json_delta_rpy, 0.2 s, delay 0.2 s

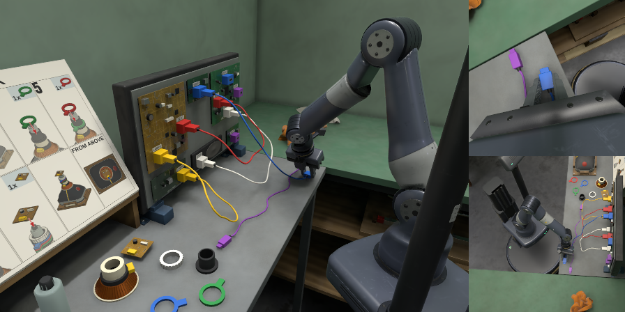R 465 31 19, 26 -42 -87, -85 -53 0, 25. Camera -342 629 552, 84 -34 -44, -37 -93 0

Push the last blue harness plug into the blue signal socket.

{"arm": {"position": {"x": 6.8, "y": 7.4, "z": 14.2}, "rotation": {"roll": -0.1, "pitch": -0.1, "yaw": 4.5}, "grip": 0.01}}
